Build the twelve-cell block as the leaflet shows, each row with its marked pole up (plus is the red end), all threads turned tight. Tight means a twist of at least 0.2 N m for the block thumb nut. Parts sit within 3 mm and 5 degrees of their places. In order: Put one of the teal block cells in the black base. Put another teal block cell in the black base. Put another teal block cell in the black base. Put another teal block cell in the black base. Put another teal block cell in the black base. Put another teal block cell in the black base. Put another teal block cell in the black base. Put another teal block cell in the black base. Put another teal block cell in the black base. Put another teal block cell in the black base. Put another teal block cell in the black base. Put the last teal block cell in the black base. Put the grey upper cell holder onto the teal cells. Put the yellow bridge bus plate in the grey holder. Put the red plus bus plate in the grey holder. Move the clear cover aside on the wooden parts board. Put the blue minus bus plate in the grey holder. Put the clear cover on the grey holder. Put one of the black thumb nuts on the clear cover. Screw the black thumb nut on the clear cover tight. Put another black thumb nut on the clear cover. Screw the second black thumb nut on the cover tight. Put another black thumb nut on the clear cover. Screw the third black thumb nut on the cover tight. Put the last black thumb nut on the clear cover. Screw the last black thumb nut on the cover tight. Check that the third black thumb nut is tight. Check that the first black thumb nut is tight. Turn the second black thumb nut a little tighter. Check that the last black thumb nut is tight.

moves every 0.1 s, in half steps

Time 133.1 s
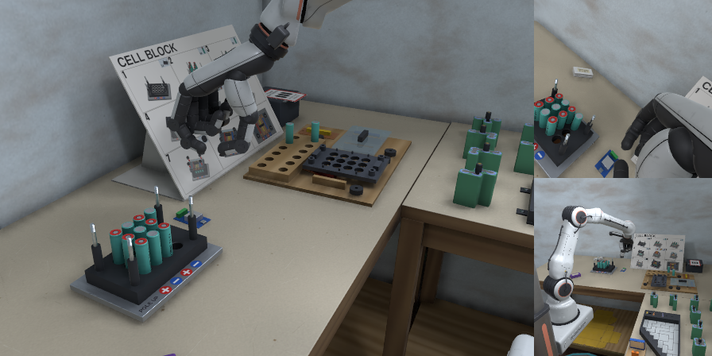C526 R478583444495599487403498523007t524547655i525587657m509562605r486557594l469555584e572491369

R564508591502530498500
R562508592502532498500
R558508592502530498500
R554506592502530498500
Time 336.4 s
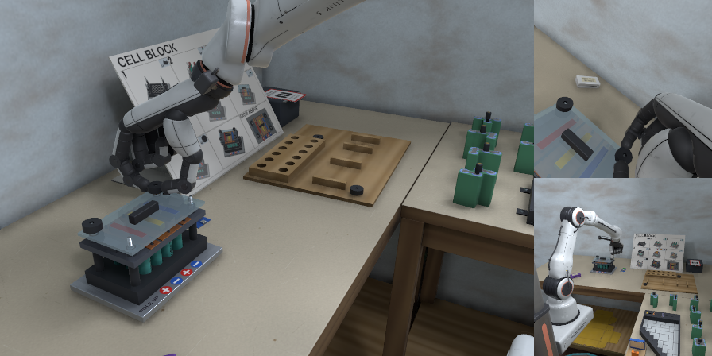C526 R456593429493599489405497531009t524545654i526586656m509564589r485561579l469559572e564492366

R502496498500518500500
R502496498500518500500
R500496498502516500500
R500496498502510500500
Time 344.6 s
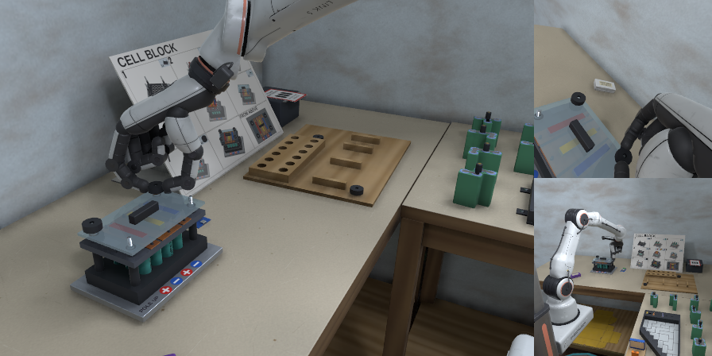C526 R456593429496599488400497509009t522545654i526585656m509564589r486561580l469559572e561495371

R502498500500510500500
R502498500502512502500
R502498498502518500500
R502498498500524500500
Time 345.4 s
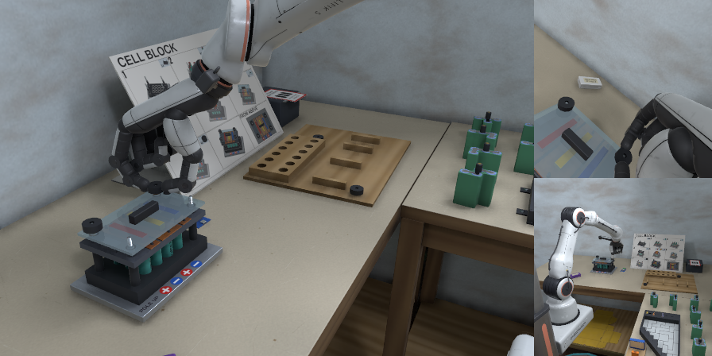C526 R456593429493599489404497528009t522545654i526585656m509564589r486561580l469559572e564493366

hold
Rt508518493
hold
hold
R502498498502508500500
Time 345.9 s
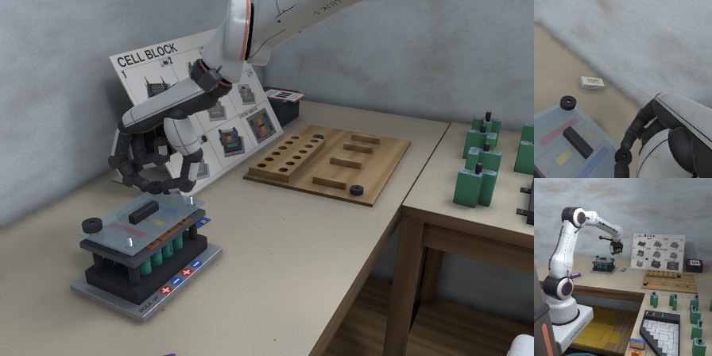C526 R456593429494599488403497524009t523545654i526585656m509564589r486561580l469559572e564493367

R502498498502512500500
R502498498500514500500
R502498500500514500500
R502498500502514500500
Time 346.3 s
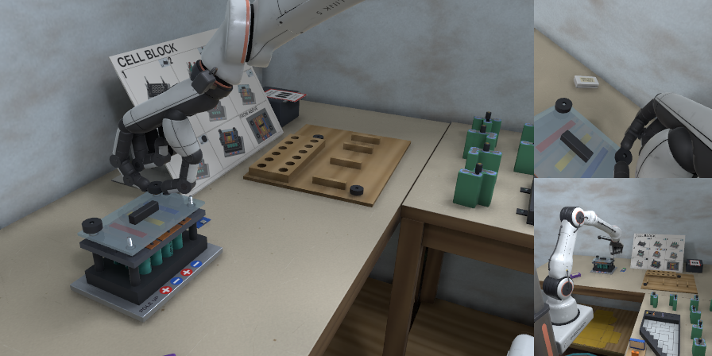C526 R456593429493599489405497532009t523545654i526585656m509564589r486561580l469559572e565492365

R502496498502514500500t508518493i502485493
R502496498500514500500
R502498500500514500500
R502498500
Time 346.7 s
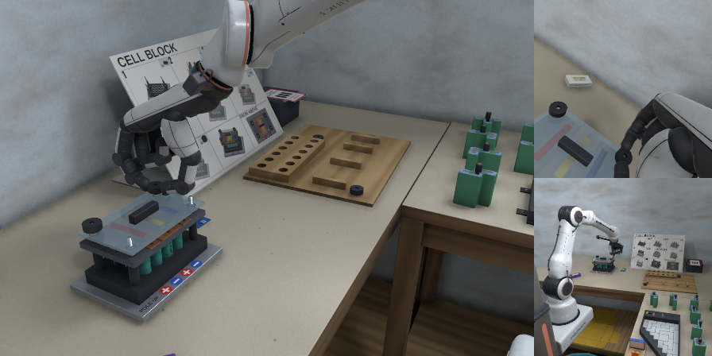C526 R456593429492599490408497540009t523545654i525585656m509564589r486561580l469559572e566491363

R502498498500496500500
hold
R502498500
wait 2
Rt505511496i501491496
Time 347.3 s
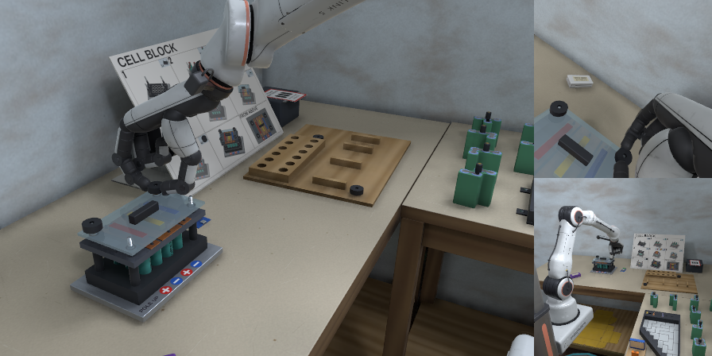C526 R456593429492599490408497539010t523544654i525586657m509564589r486561580l469559572e565491364

Rt501502499i500498499
Rt500499500i500501500
Rt500499500i500501500
Rt501498500i500502500
Rt501498500i500502500
Rt501496501i499506500m500499505r500498503l501498503
Rt500497500m500498510r500496505l500499505
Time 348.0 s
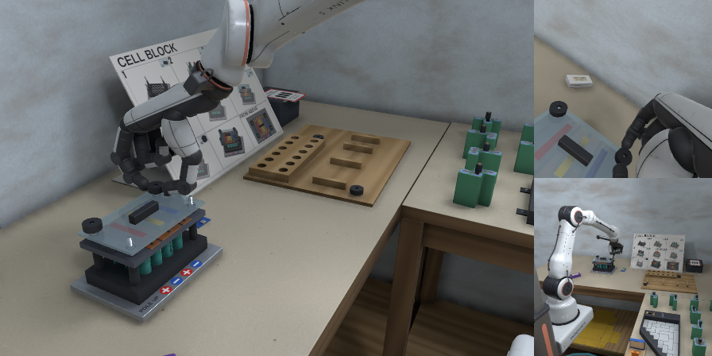C526 R456593429492599490408497539016t524540655i525590657m509564590r486560580l469559573e565491364

Rt501500500i499503500m500497511r500497509l501496505
Rm500500508r500499506l501498507
Rm500500506r500500504l500500504
Rr500500503l501500505
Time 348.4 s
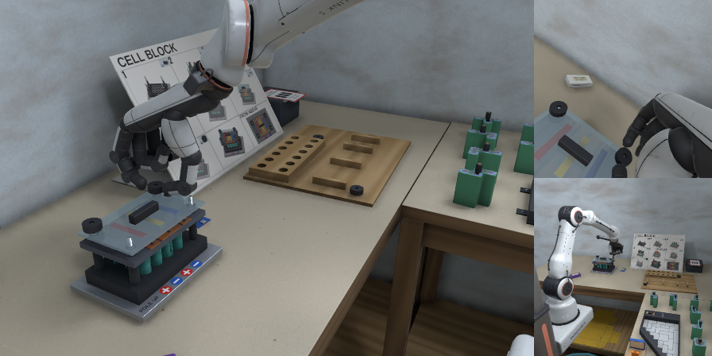C526 R456593429492599490408497539017t524540655i524593657m509562602r486557589l469555580e565491364

Rr500500503
Rm500500501r500500503l501500502
Rr500500503l500500501
Rm500500501l500500501
R502492500
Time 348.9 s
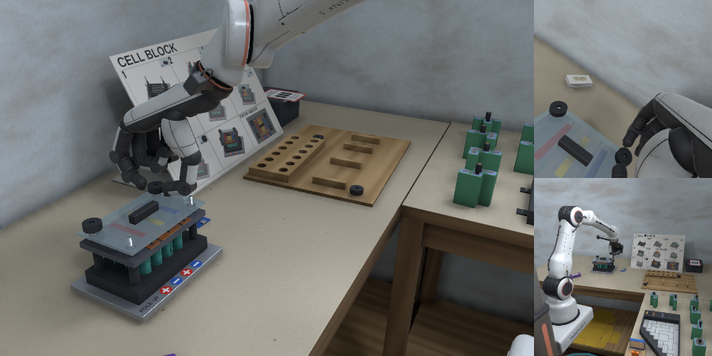C526 R456593429492599490408497539016t524540655i524593657m509562605r486557593l470556584e565491364

R504478500
R512468503
R533470514500498500500
R556482526500496500500
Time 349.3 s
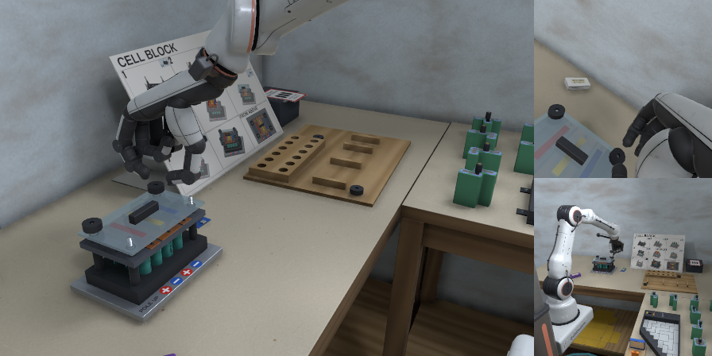C526 R459588430492599490408497539016t525540655i524593657m509562605r486557594l470556585e568490362

R580498537500494500500
R591510542498494498500
R595516545498494498500
R595518545498492498500
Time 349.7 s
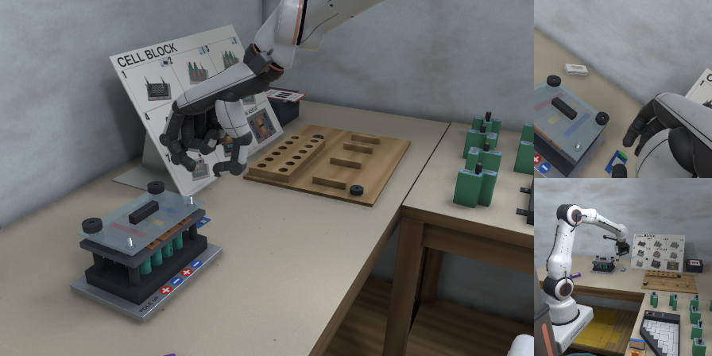C526 R477590439493599490406497535016t525540655i524593657m509562605r486557594l470556585e574489363

R595518545500492498500
R595518545500494498500
R595518543498494496500
R593520542498494496500
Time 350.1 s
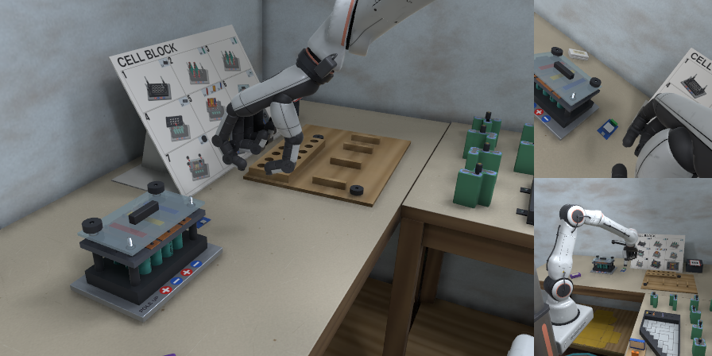C526 R498594449494599489405497530016t525540655i524593657m509562605r486557594l470556585e579489367

R593520544500492498500
R595520545500492498500
R595518545498494496500
R593518544498494496500
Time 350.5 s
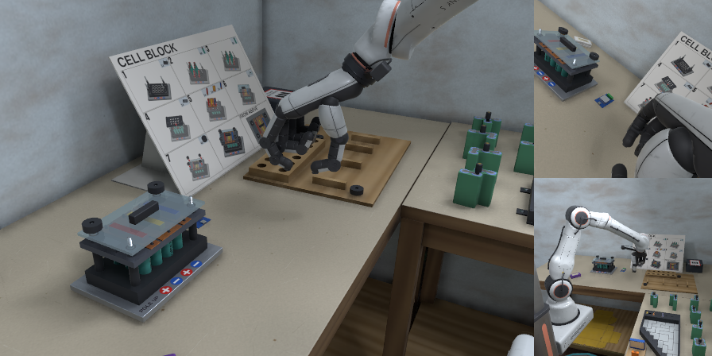C526 R519598458495599489403498525016t525540655i524593657m509562605r486557594l470556585e583491373

R593520542500492496500
R591526542500492496500
R583534540
R568540531498496498500
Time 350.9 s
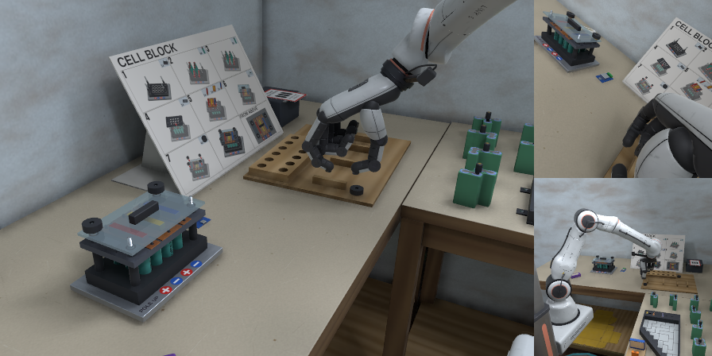C526 R538604468496599489402499520016t525540655i524593657m509562605r486557594l470556585e587494382

R541540517
R518532507
R504516500
R500502498502500498500
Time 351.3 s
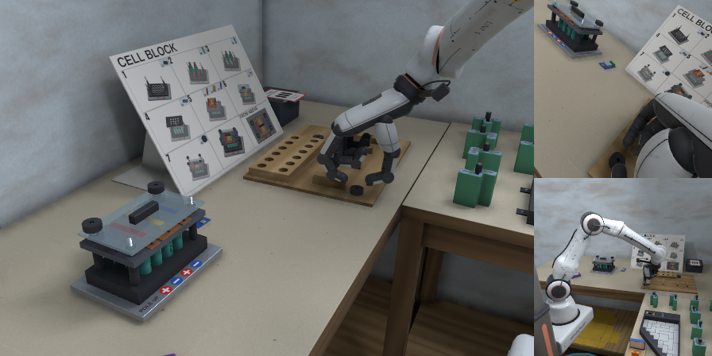C526 R544611470497599488402499519016t525540655i524593657m509562605r486557594l470556585e589498387

hold
hold
hold
hold
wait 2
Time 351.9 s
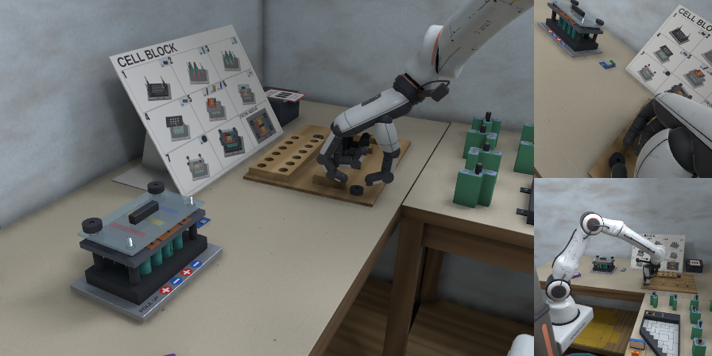C526 R544610470498599488402500519016t525540655i524593657m509562605r486557594l470556585e589497387

R500508496
R500518496
R500522498500498500500
R502518498
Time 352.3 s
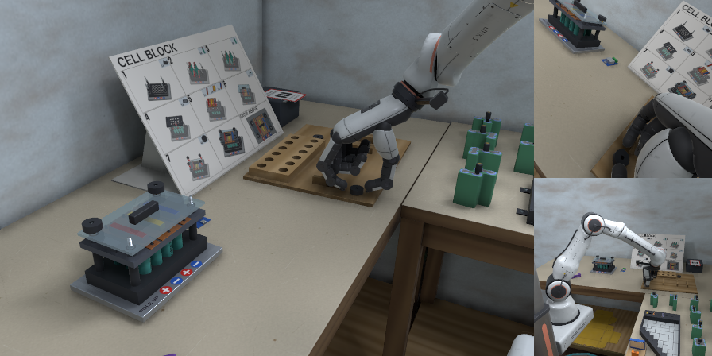C526 R544614470498599488402500518016t525540655i524593657m509562605r486557594l470556585e589498388

R502510498
R500502498
hold
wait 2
R500502498
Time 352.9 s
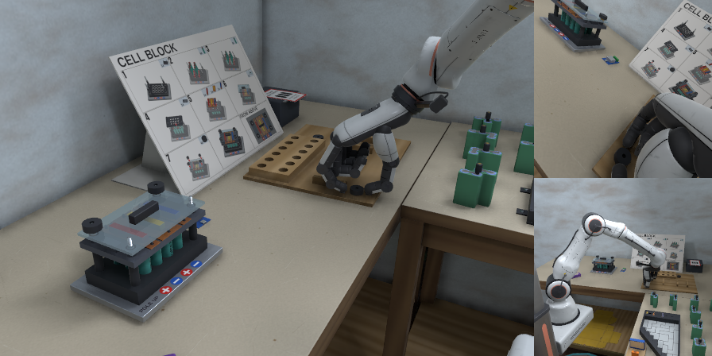C526 R544615470498599488402500518016t525540655i524593657m509562605r486557594l470556585e589499389

R500504498
R500506498
R502506498
R500498498
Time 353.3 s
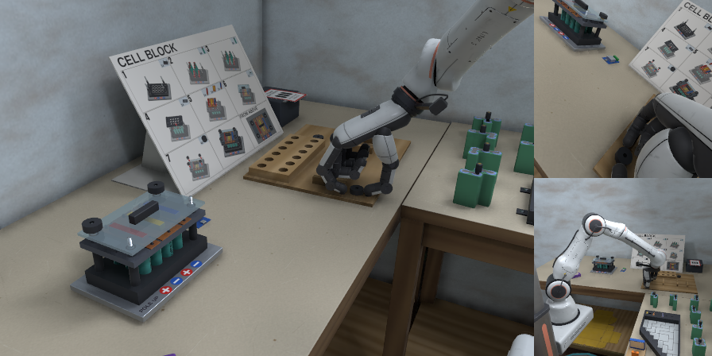C526 R544616470497599488402500518016t525541654i524593656m509562605r486557594l470556585e589499389

hold
R500498498
hold
Ri500499500
hold
Rt500502500i501497500
Rt500504500i501495500
Rt500504500i501495500
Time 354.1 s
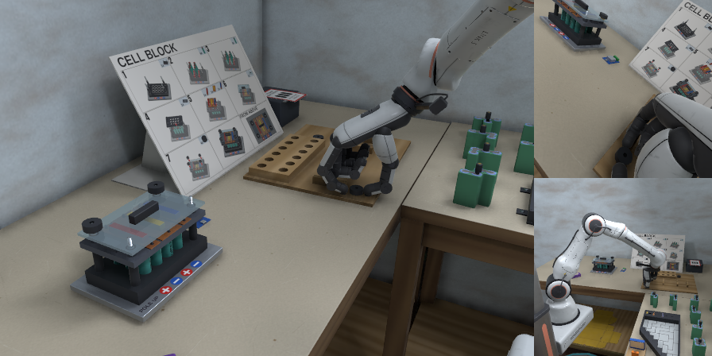C526 R544616470498599488402500518013t525542655i525590657m509562605r486557594l470556585e588499389

Rt500503500i500495500
Rt500499499i500498499
Rt500503498i500496498m500500497r500500497l501500497
Rt500507497i501493496m500499495r500500496
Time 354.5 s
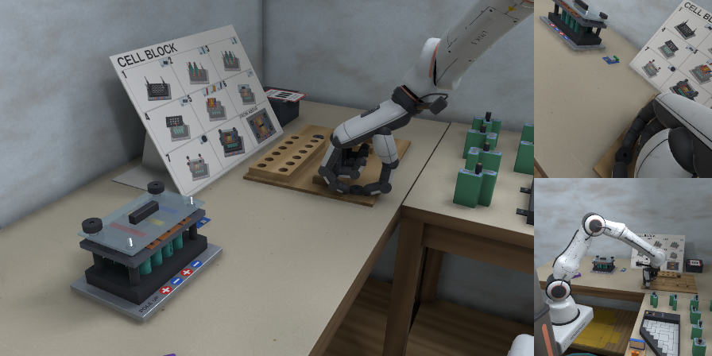C526 R544616470498599488402500518011t524543654i525588656m509562604r486557593l470556584e588499389

Rt501509497i501492496r500500496l501501496
Rt501510497i501491497m500500495r500500496l501501496
Rm500500495r500500496
Rm500500496r500500496l500501497
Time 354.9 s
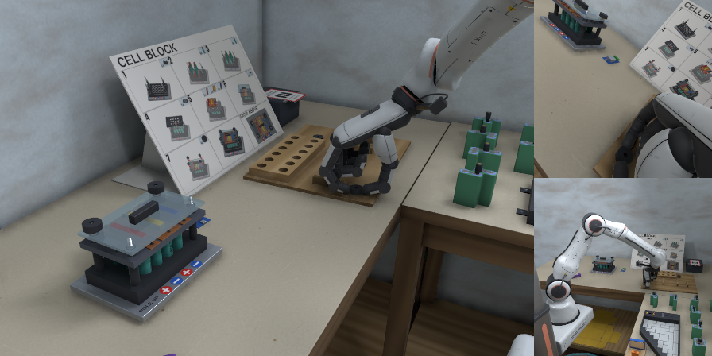C526 R544616470498599488402500518008t524545654i525587656m509561598r486557588l470557579e588499389

Ri502491496m500500496r500501496l500501497
Rm500500496r499501496l500501497
R502496498m500500496r499501496l500501497
R500482498m500501497r499501497l500501497
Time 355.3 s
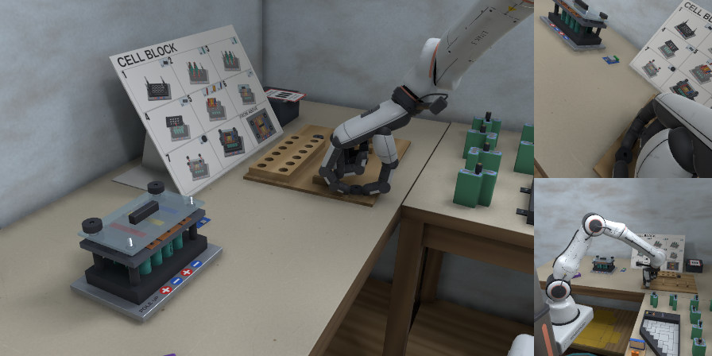C526 R544616470498599488402500518008t524545654i525587656m509561592r486558583l469558575e589499389

R498466496
R483456483500498500500m500502498r500502498l500501498
R466456468500494500500
R443458450500492500500
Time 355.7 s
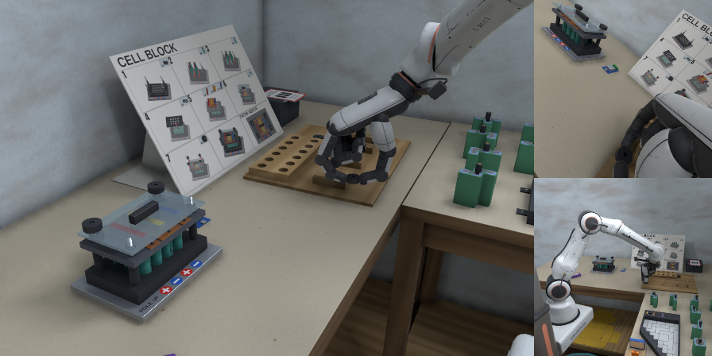C526 R540608467498599489401500516009t524545654i526587656m509563590r486560580l469559572e588495384

R430466437500490500500t502508497m500501499r500502499
R423470429500488500500
R423474429498488500500
R421476428498490500500
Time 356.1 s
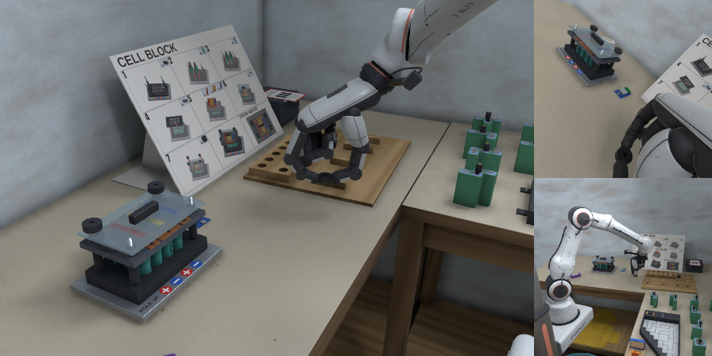C526 R526602454499599489400500509010t525545654i526587656m509564589r486561579l469559572e584491374

R421476428498490502500
R421476428500488502500
R423476431500488502500
R423476429498488502500
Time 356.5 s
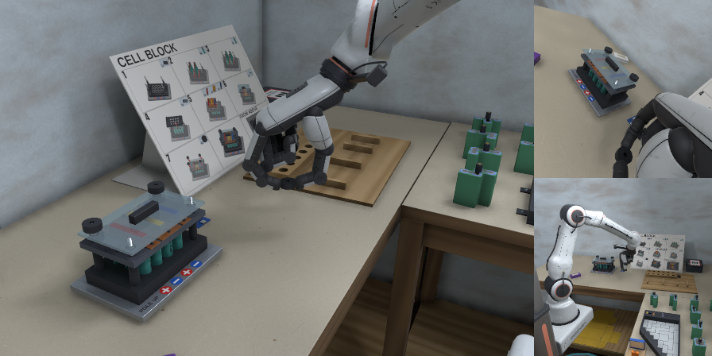C526 R507596437501599489400501499010t525545654i526587656m509564589r486561579l469559572e580488366

R423474429498488502500
R423476431500490502500
R421474430500490502500
R423474431498488502500
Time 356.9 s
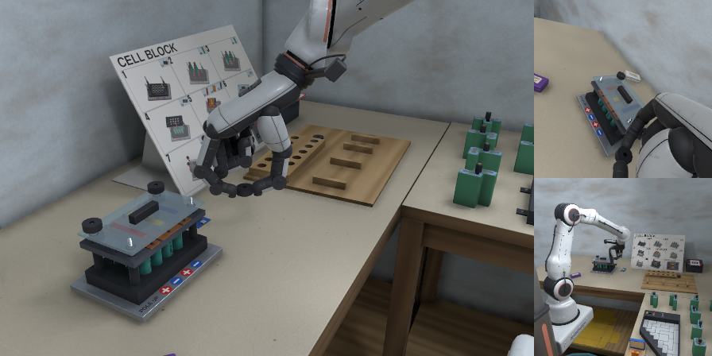C526 R489591422502599489400501491010t525545654i526587656m509564589r486561579l469559572e577487361

R424476433498488502500
R423476431498490502500
R423476431500490504500
R423478431500490504500
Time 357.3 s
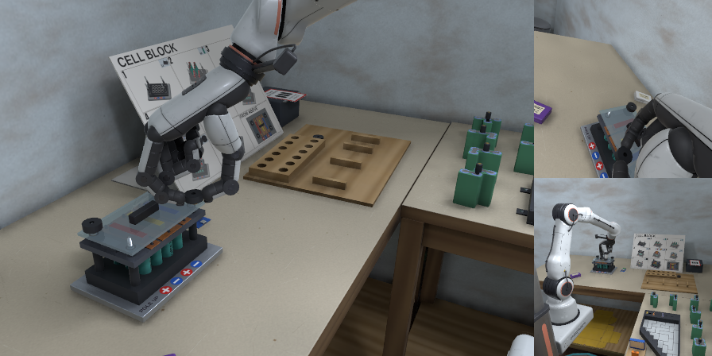C526 R472586406503599489402501482010t525545654i526587656m509564589r486561579l469559572e573488358

R425482431498490502500
R430494439498490502500
R443508450500492504500
R466522470500494504500
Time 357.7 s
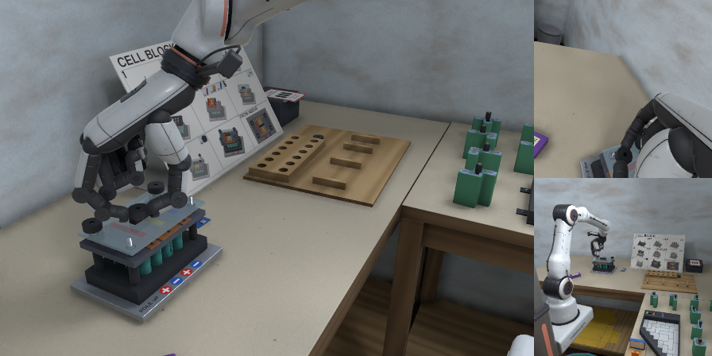C526 R457585393504599489403501475010t525545654i526587656m509564589r486561579l469559572e566489358

R487528489
R498520500
hold
R504498500
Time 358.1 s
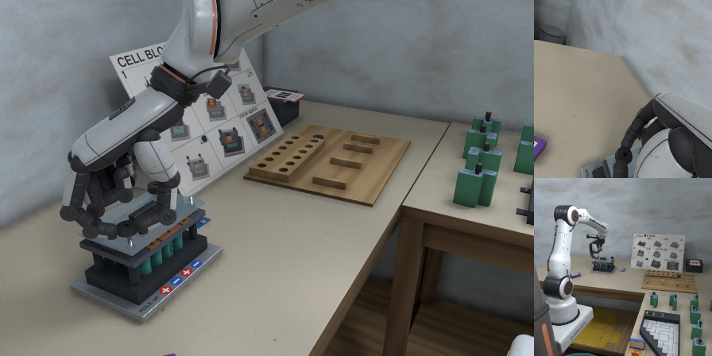C526 R455589391504599489404500473010t525545654i526587656m509564589r486561579l469559572e564490359

hold
hold
hold
hold
R504500502
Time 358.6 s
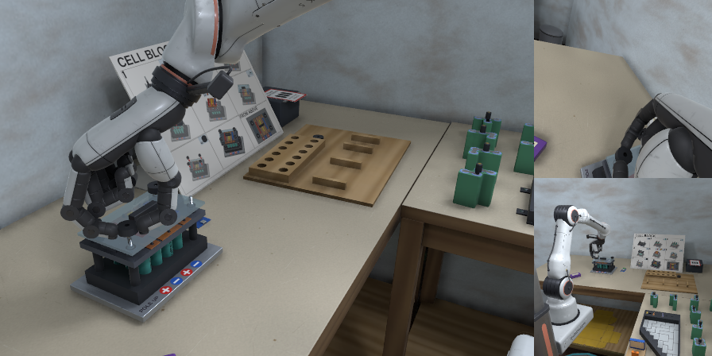C526 R455589391503599489404500474010t525545654i526587656m509564589r486561579l469559572e564490358

hold
hold
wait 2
R502504500
R502508502
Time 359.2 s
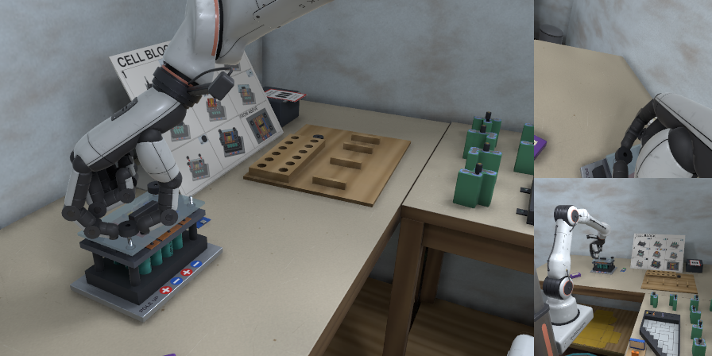C526 R455590391503599489404500474010t525545654i526587656m509564589r486561579l469559572e564490359

R504510502
R504508500
R502496500
R502496500
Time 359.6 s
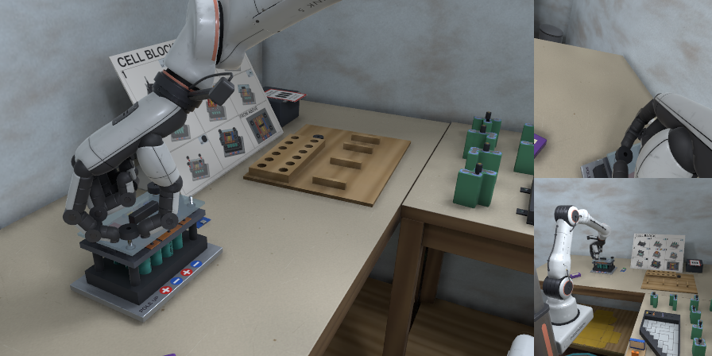C526 R455591392503599488404500474010t525545654i526587656m509564589r486561579l469559572e564491359

hold
hold
hold
hold
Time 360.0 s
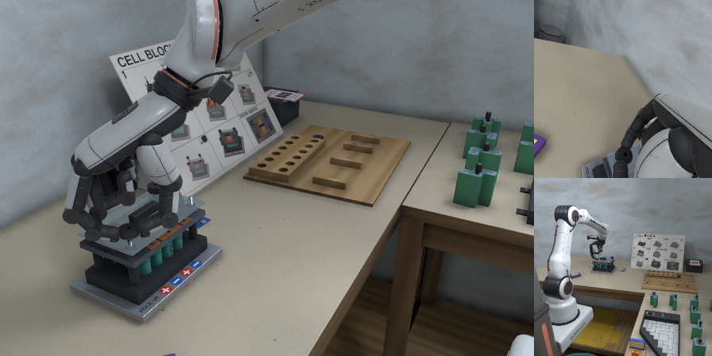C526 R455591392503599489404500474010t525545654i526587656m509564589r486561579l469559572e564491359

R504496498
R504494498
hold
R502496500
hold
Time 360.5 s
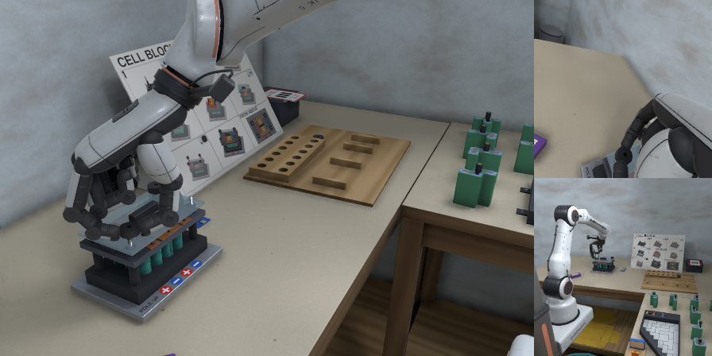C526 R455590392503599489404500474010t525545654i526587656m509564589r486561579l469559572e564490359

hold
hold
R500502500
R498506500
R498508500
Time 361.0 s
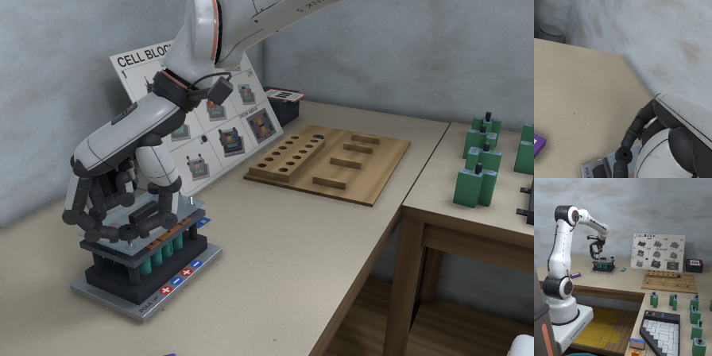C526 R455592392503599488404500474010t525545654i526587656m509564589r486561579l469559572e563491359

R500508500
R502506500
hold
R502498500
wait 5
Rt501507498i500494498
Rt500502499i500498499
Rt500499500i500501500
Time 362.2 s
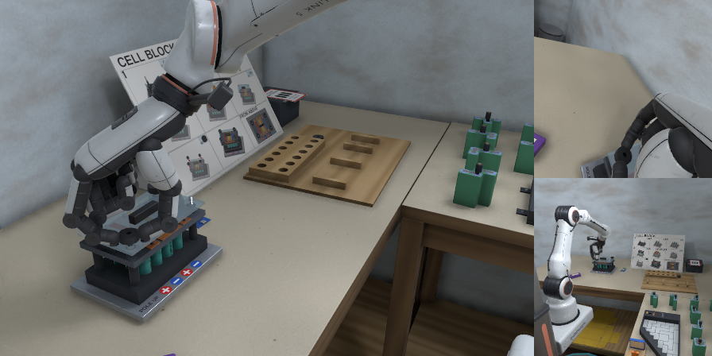C526 R454593392503599489404500474012t525543654i525587656m509564589r486561579l469559572e563491359

R502498500t500499500
Rt500498500i500502500
Rt500498500i500502500
Rt500497500i500503500
Ri500504500m500499502r500499501l500499501
Rt500499500m500499508r500498506l501498505
Ri499502500m500497510r500498505l500498504
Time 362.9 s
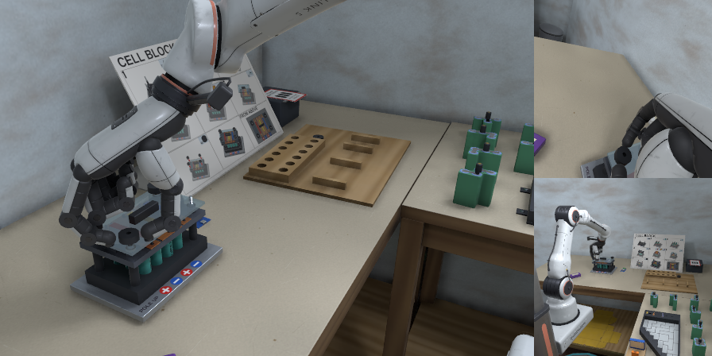C526 R454593392503599489404500474017t525539654i525592656m509563590r486560580l469559573e563491359

Rt499501500m500498510r500498509l501498507
R498496498500500504500m500500508r500500506
R492494493498502506500t500501500m500501506r499500505l501500504
R488496473498502506500r500500503l500500502
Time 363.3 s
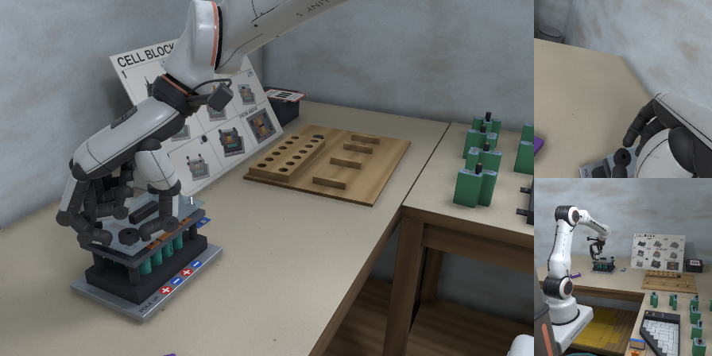C526 R453592391501599488403498474017t524539655i524593656m509562604r486559590l469556581e563491359

R495498458l500500502
R532498478r500499502l500500502
R557498512t501505499r500499502l501500502
R530498532
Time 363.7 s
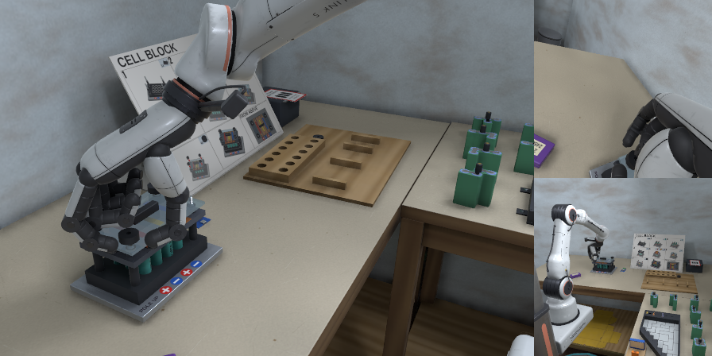C526 R458592388499599488403496475016t525540654i524593656m509562605r486557593l469556583e568488356

R491498538t499500500l501499501
R491500549t500499500
R499500550500500498500i500496499
R470500524
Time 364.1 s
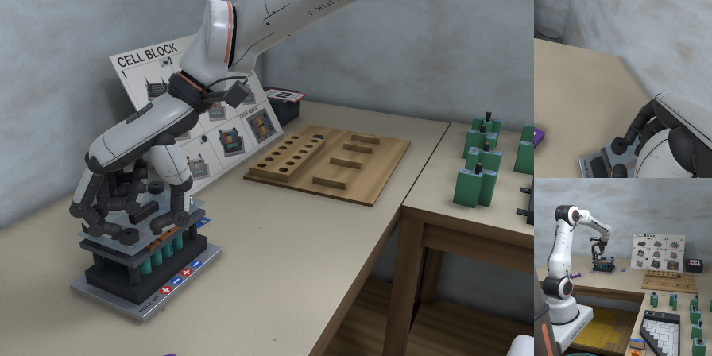C526 R457592396500599488403497474017t524540654i524595657m509562605r486557594l470555584e564491361

R444498494i501496499
R474498470i500499500
R517498459i500501500
R517496449
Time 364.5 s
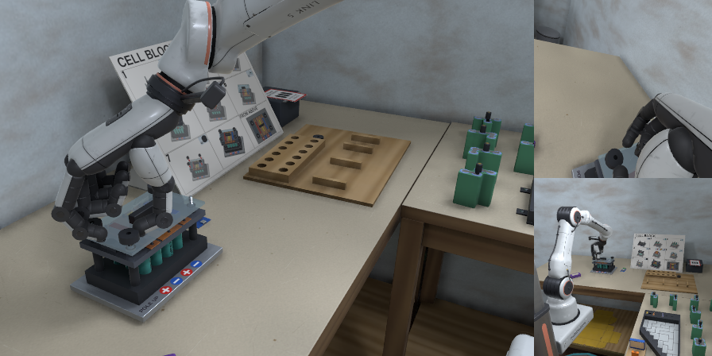C526 R452592393500599487403497474018t522538655i524592656m509562605r486557594l470555584e562491360

R505498448t503502500
R530500476t503505499
R555498510t502506499
R532496532t500501500
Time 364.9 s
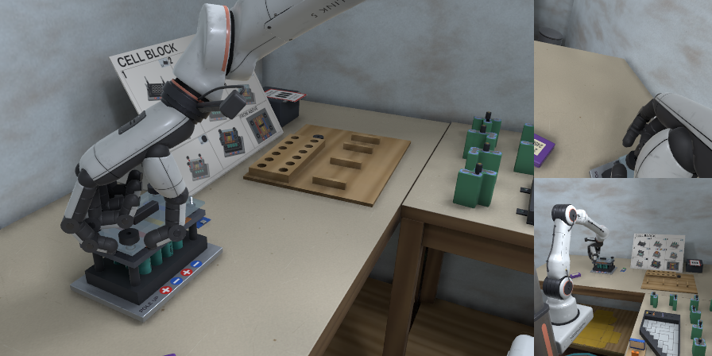C526 R458592388500599488403497474016t525541654i524593656m509562605r486557594l470555584e568489356

R493498538
R491500549t499499500i500497499
R499500550
R470500524i500494499
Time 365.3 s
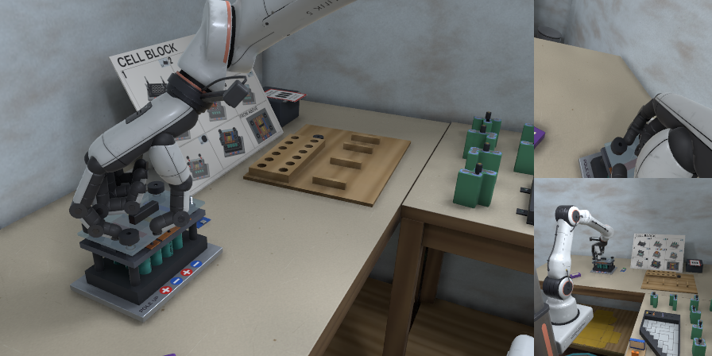C526 R457592396500599487404497474017t525541655i524595657m509562605r486557594l470555584e564491361

R444498492i500495499
R474498470i500499500
R517498459i500501500
R517496449
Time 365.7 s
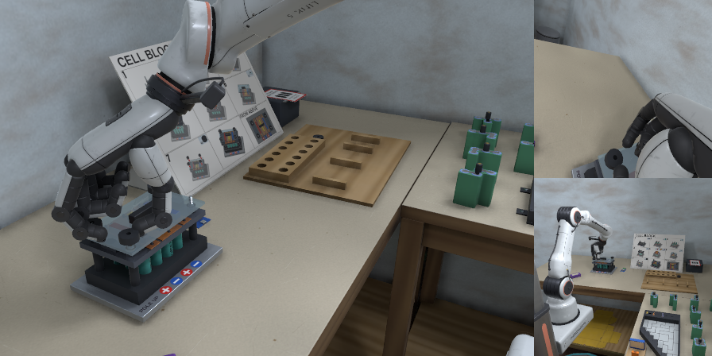C526 R451593394501599488403497474016t522540654i524592656m509562605r486557594l470555584e562492360

R506498446
R530500476t504505499
R557498512
R532496532t501502500
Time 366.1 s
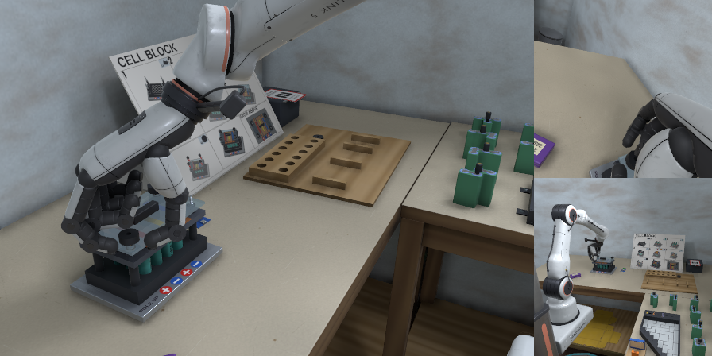C526 R458593388500599488403497474016t525541654i524593656m509562605r486557594l470555584e568489356

R493498538t499500500
R491500549
R499500550t499499500i500496499
R470498524
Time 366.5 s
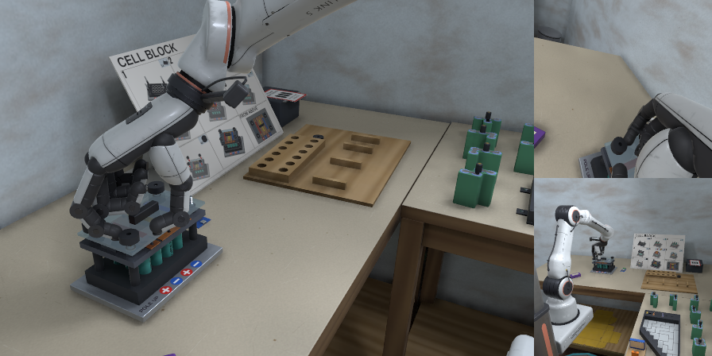C526 R457593396500599487404497474017t524541654i524595657m509562605r486557594l470555584e564491361

R444498492i500496498
R474500470i500499500
R517498459i500501500
R517494449
